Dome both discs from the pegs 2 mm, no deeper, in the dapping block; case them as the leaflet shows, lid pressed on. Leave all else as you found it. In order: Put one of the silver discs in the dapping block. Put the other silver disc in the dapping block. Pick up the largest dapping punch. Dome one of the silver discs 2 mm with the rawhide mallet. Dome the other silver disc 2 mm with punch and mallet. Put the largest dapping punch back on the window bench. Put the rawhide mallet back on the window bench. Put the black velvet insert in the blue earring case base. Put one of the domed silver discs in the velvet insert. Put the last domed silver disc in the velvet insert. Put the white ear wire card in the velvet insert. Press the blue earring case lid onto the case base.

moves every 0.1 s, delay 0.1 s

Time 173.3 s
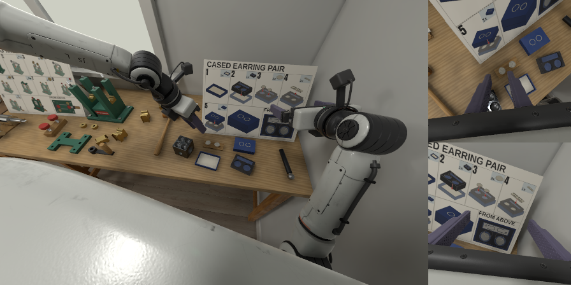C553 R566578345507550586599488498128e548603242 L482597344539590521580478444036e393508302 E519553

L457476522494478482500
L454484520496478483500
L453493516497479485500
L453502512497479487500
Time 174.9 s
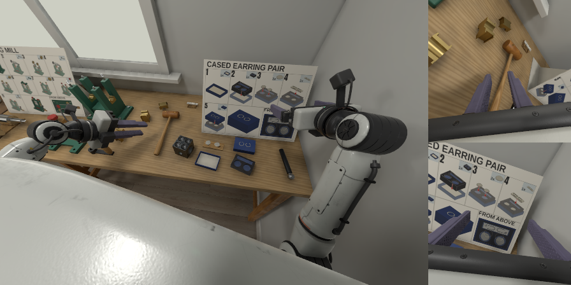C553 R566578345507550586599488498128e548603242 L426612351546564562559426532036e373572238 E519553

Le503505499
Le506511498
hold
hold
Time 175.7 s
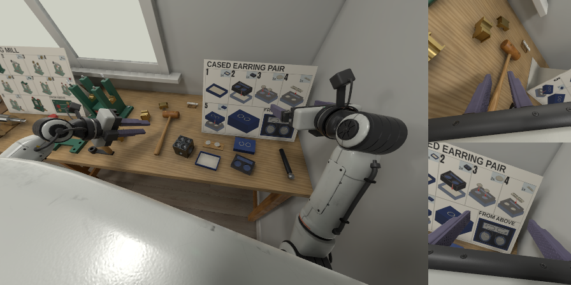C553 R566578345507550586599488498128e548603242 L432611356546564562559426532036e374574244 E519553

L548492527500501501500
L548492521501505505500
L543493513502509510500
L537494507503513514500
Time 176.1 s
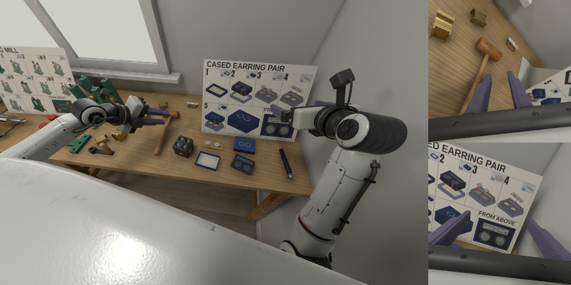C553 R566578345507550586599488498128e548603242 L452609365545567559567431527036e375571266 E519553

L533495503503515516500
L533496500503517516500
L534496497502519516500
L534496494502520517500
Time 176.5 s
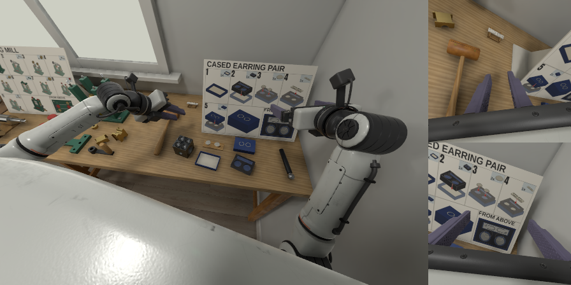C553 R566578345508550586599488498128e548603242 L466607366541575552586450505036e383572283 E519553

L534497491502520517500
L532498488502521516500
L530499485501522515500
L528500481501522514500
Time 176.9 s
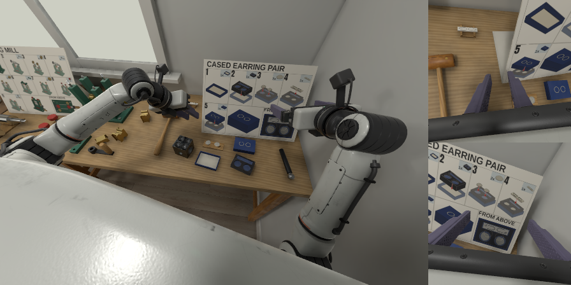C553 R566578345507550586599488498128e548603242 L480606360536584541593473474036e395574296 E519553

L527501478501522513500
L524502475500523513500
L521504473499523513500
L519506470499523512500
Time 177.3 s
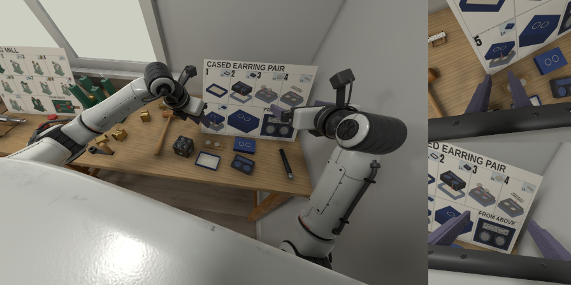C553 R566578345507550586599488498128e548603242 L491607350530590531582492443036e405573304 E519553

L516507467499522510500
L511508468499516507500
L508508472499509504500
L505505483
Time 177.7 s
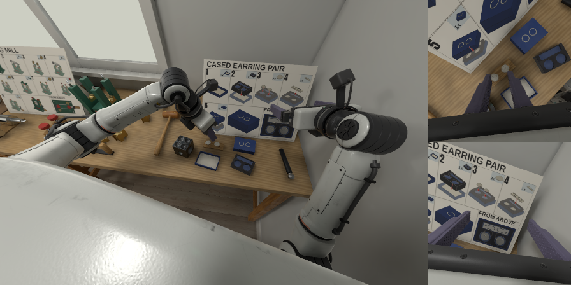C553 R566578345507550586599488498128e548603242 L496610336526594523566500425036e410574307 E519553

L501501495500501500500
hold
L500500500
L502501501
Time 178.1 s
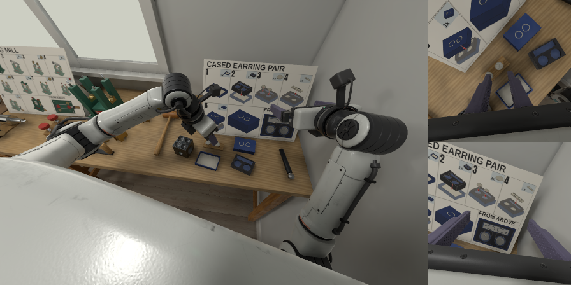C553 R566578345507550586599488498128e548603242 L497610335526594523565500424036e410574306 E519553

L508504506
L514508512
L516512513
L514515512
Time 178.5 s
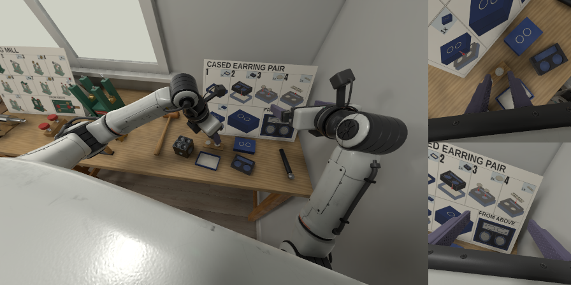C553 R566578345507550586599488498128e548603242 L502614339526594522565500424036e415576308 E519553

L509519507
L504522503
L502519501499500499500
L501514501
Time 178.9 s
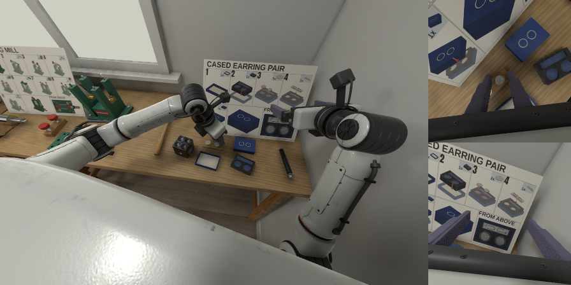C553 R566578345507550586599488498128e548603242 L504623341526594522565499424036e417578306 E519553

L500509500500500500500
L500506500
L500503500
hold
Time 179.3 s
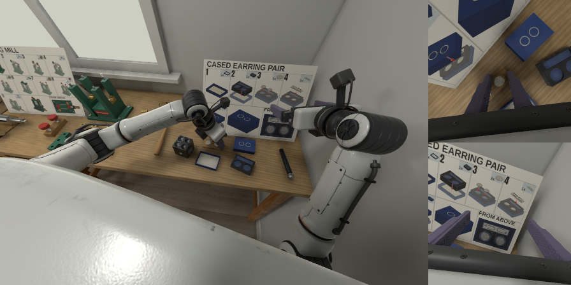C553 R566578345507550586599488498128e548603242 L505626341526594522565499424036e417579306 E519553

hold
hold
L500500500500500500497
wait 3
L500500500500500500497
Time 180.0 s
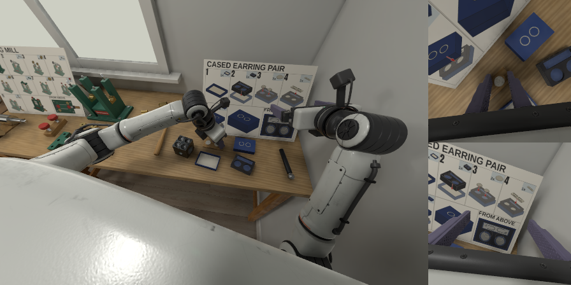C553 R566578345507550586599488498128e548603242 L504626341526594522565499424033e417579306 E519553

hold
L500500500500500500497
hold
L500500500500500500497
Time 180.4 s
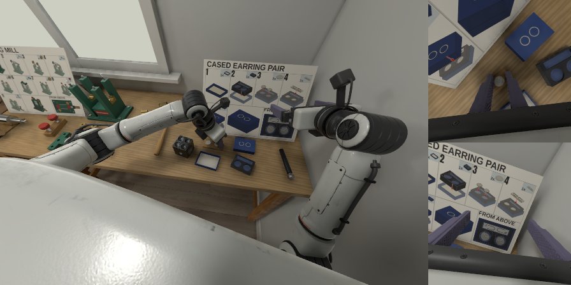C553 R566578345507550586599488498128e548603242 L504626341526594522565499424027e417579306 E519553

hold
L500500500500500500497
hold
L500500500500500500497
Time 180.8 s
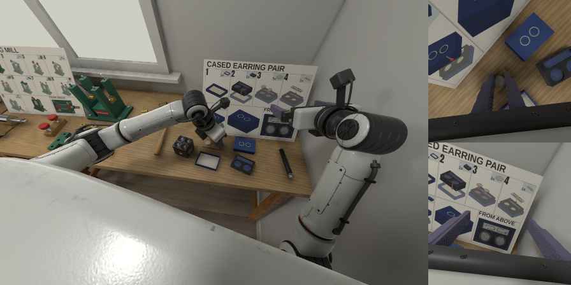C553 R566578345507550586599488498128e548603242 L504626341526594522565499424022e417579306 E519553

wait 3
L500495500
L500489500
L500482500500499500500
L498477499500497500500
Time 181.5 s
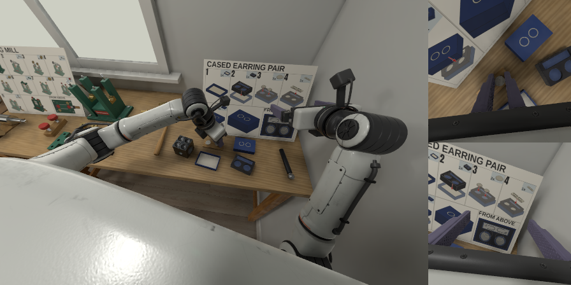C553 R566578345507550586599488498128e548603242 L504622341526594522565499424022e417578307 E519553

L491471494499489501500
L483467490498481502500
L480469488498479501500e498487507
L479475488498479501500e492480509
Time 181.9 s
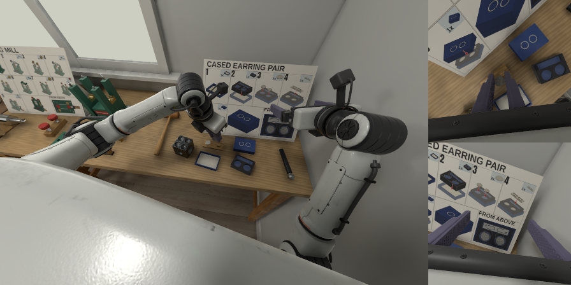C553 R566578345507550586599488498128e548603242 L499609338521595525579499439022e417574310 E519553

L477481487498480502500e489475510
L477484487498481502500e487474509
L476486486499481501500e486477505
L475489485500480501500e486477504
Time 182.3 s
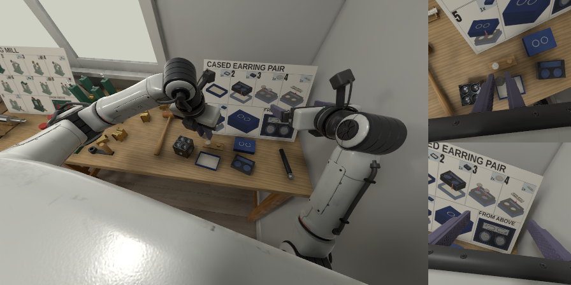C553 R566578345507550586599488498128e548603242 L490601332511595528594499465022e411563313 E519553

L475493485500479500500e486478502
L475496486500479500500e487480500
L476499486501479500500e489480500
L478502487502479500500e491482500
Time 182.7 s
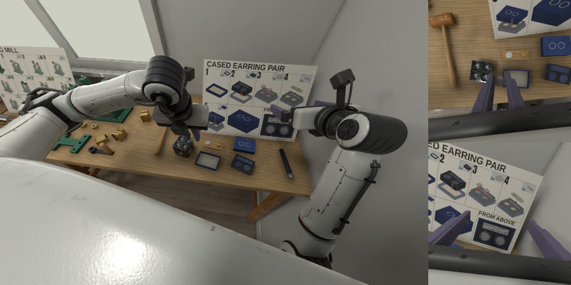C553 R566578345507550586599488498128e548603242 L479598326502595532600499496022e405554313 E519553

L482507489501483500500e492487499
L486509492501489500500e493490498
L492506495500494500500e496496498
Le500500499
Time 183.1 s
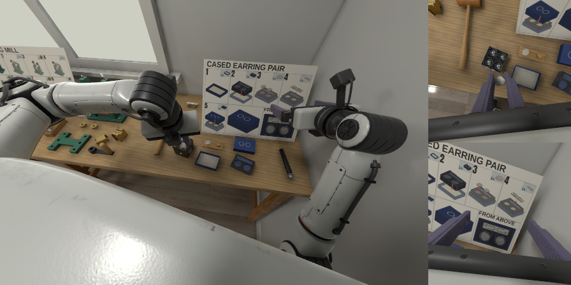C553 R566578345507550586599488498128e548603242 L471600322495594534598499518022e402550312 E519553

hold
hold
L502504516500501501500e498489502
L503507532e496489501
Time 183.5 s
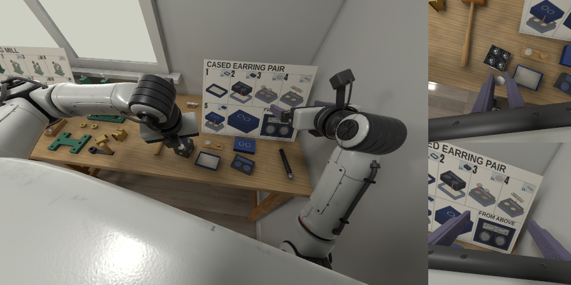C553 R566578345507550586599488498128e548604242 L471601322495594533598499519022e402548313 E519553

L503510538e497498499
L503514533e500501500
L502518522e500506499
L501519511e499508498
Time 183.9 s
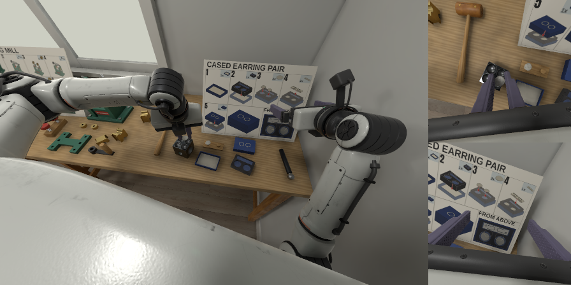C553 R566578345507550586599488498128e548603242 L473606337494594533598500518022e402548313 E519553

L501516503
L500512501
L500508500500501500500
L500505500
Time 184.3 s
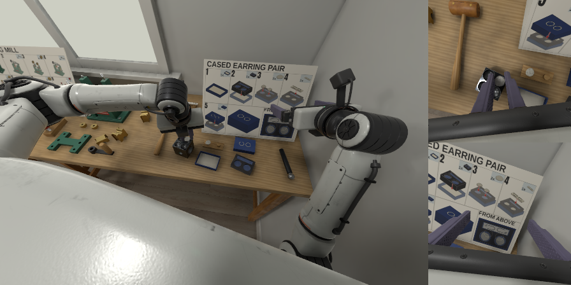C553 R566578345507550586599488498128e548603242 L473613339494594533598500518022e402551312 E519553

hold
hold
hold
L500501499500499499500
L500499499
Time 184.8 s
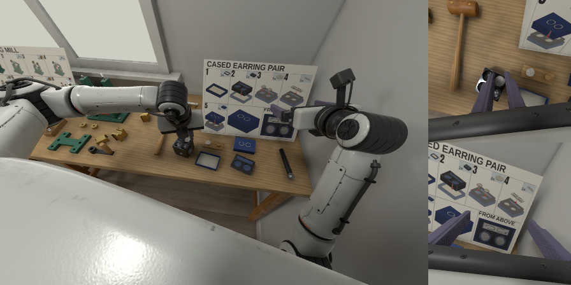C553 R566578345507550586599488498128e548603242 L473613339494594533598500518022e402551312 E519553

hold
L500499500500500500508
hold
hold
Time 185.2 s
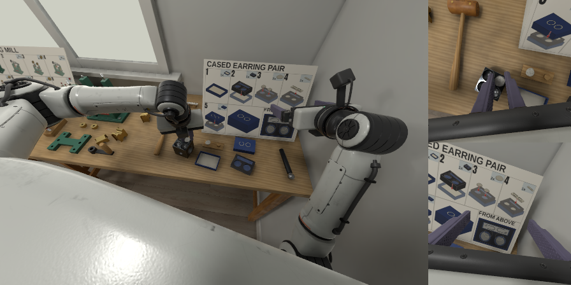C553 R566578345507550586599488498128e548603242 L473613338494594533598499518030e401551312 E519553

hold
hold
hold
L500495500
L500490500
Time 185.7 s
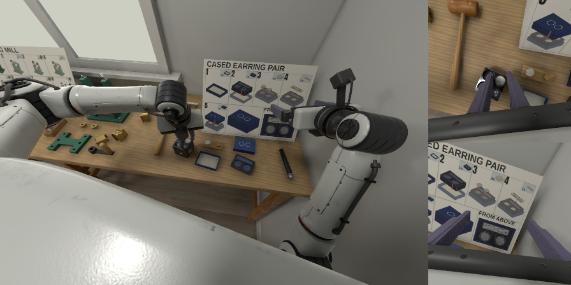C553 R566578345507550586599488498128e548603242 L473613338494594533598499518030e401550312 E519553

L502484499500502500500
L509481498500504500506
L528488494500510500500
L545498491500516501500
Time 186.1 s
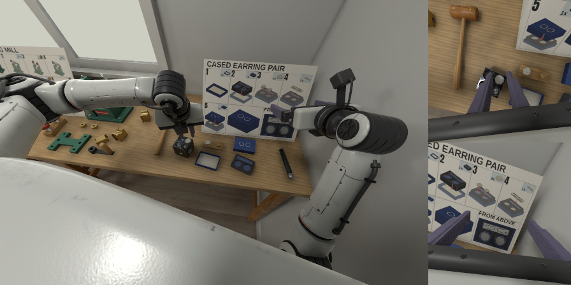C553 R566578345507550586599488498128e548603242 L476606338496594534599499513030e406549315 E519553

L543509491501516501500
L531515494501512500500
L515511497
L504504499
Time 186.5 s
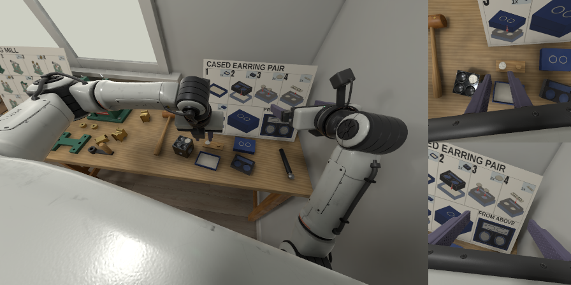C553 R566578345507550586599488498128e548603242 L492610334502594534600500493036e416552319 E519553

hold
L500500500
L500500502
L500504510500501500500
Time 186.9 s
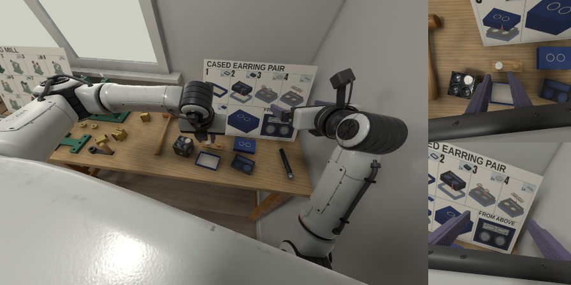C553 R566578345507550586599488498128e548603242 L492610334502594534600500493036e416552318 E519553

L501508519
L501512521
L501515519e498502499
L500519512e499503499
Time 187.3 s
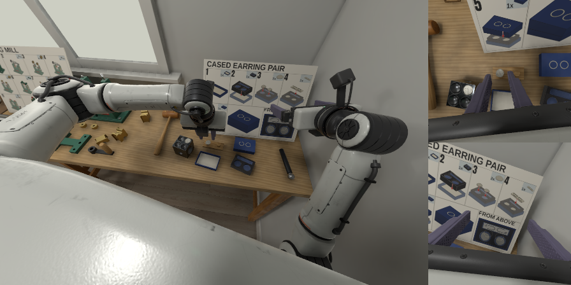C553 R566578345507550586599488498128e548603242 L493614342503594534600500492036e416553318 E519553

L500521506
L500519502
L500514501
L500510500
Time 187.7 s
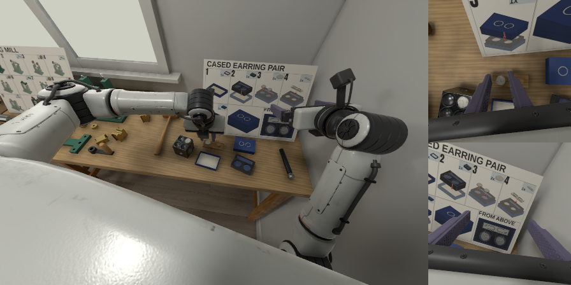C553 R566578345507550586599488498128e548603242 L493622344503594534600500492036e416556317 E519553

L501506500
L500503500
hold
hold
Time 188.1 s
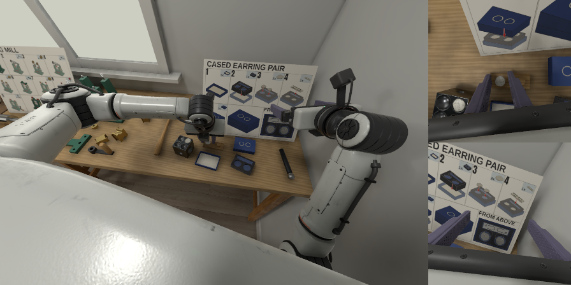C553 R566578345507550586599488498128e548603242 L493625344503594534600500492036e416557317 E519553

hold
L500500500500500500497
hold
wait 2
L500500500500500500497
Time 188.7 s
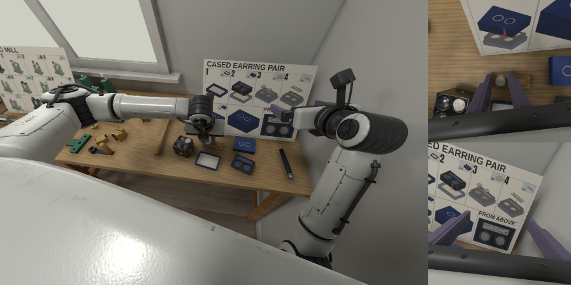C553 R566578345507550586599488498128e548603242 L493625344503594534600500492033e416557317 E519553

hold
L500500500500500500497
hold
L500500500500500500497
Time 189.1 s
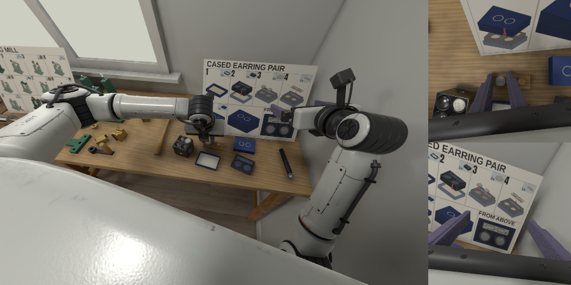C553 R566578345507550586599488498128e548603242 L493625344503594534600500492027e416557317 E519553

hold
L500500500500500500497
hold
L500500500500500500497
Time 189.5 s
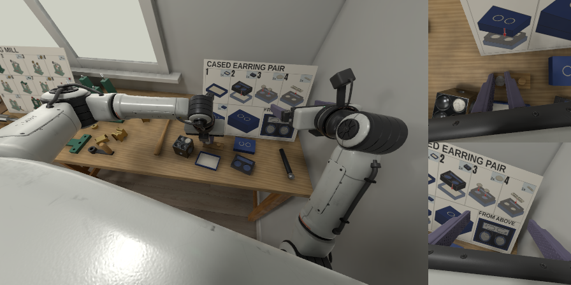C553 R566578345507550586599488498128e548603242 L493625344503594534600500492021e416557317 E519553

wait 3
L500495500
L500489500
L500482500
L498476498499497500500
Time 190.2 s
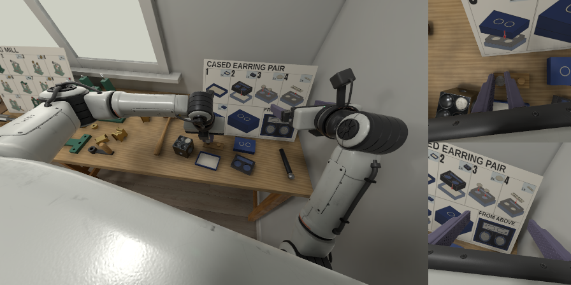C553 R566578345507550586599488498128e548603242 L493620344503594534600500492021e416555318 E519553

L491467492498489500500
L485461484498480500500
L480464479499477500500
L478471477499477500500e496483502
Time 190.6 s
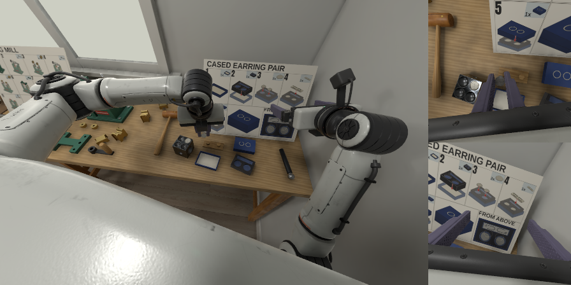C553 R566578345507550586599488498128e548603242 L487605338495594532599499517021e415550319 E519553

L478479477499477501500e496477503
L478486477499478501500e497476502
L478493477500478501500e496477501
L479498479500478501500e498479500
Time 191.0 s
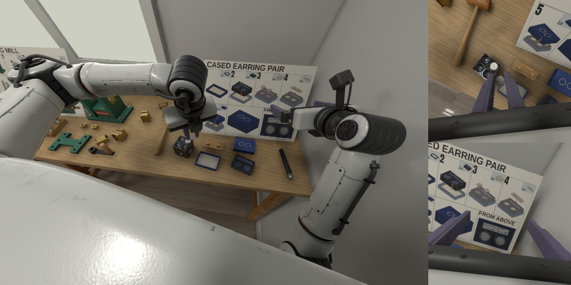C553 R566579345507550586599488498128e548604242 L477599328485594529588499548021e413540319 E519553

L483504483500481502500e500485501
L487508487500487501500e500488500
L493506492500494501500
hold
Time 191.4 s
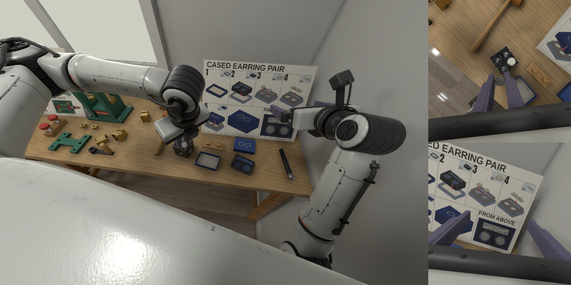C553 R566578345507550586599488498128e548603242 L472600323478594526576500565021e413535319 E519553

hold
hold
L491504511
L482507521
L479510524
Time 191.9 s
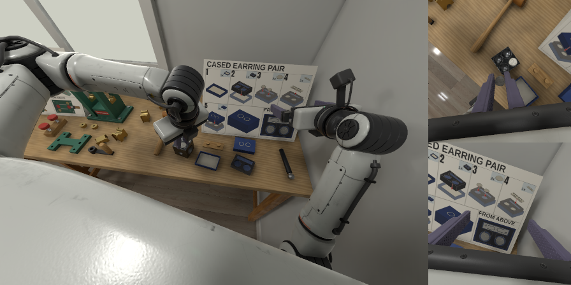C553 R566578345507550586599488498128e548603242 L469601326478594526576500565021e408536317 E519553

L482513522
L488517515
L494519507
L498516503501499500500
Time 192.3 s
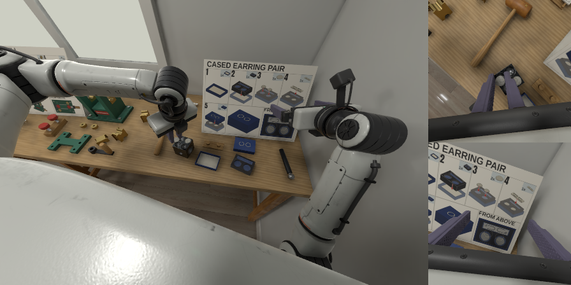C553 R566578345507550586599488498128e548603242 L462608334478594525576500565021e402538314 E519553

L500512501
L501508500
L500505500
hold
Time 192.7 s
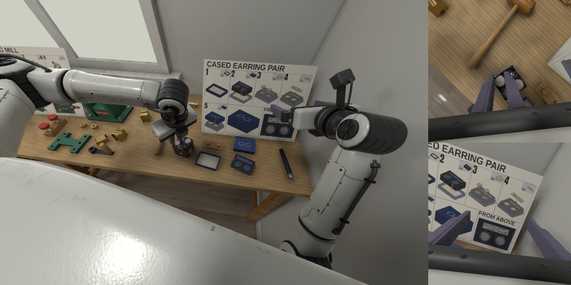C553 R566578345507550586599488498128e548603242 L462613334477594526576500565021e403540314 E519553

hold
L500500500
hold
L500500499500500500509
hold
L500500500
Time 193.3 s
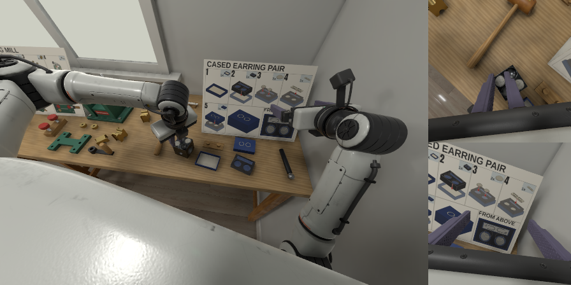C553 R566578345507550586599488498128e548603242 L462613334478594526576500565021e403540314 E519553

hold
hold
hold
hold
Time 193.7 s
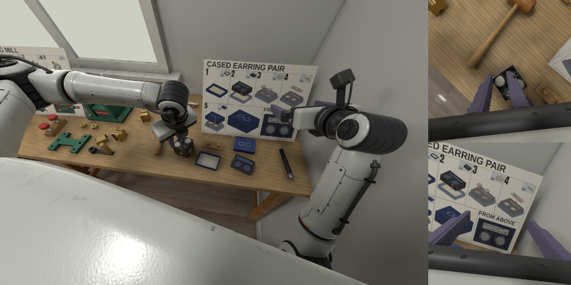C553 R566578345507550586599488498128e548603242 L462613334478594526576500566030e403540314 E519553

R500486500 L500495500
R500471500 L500489500
R500465500 L500481500
R500469500e506483525 L500473500e498485500
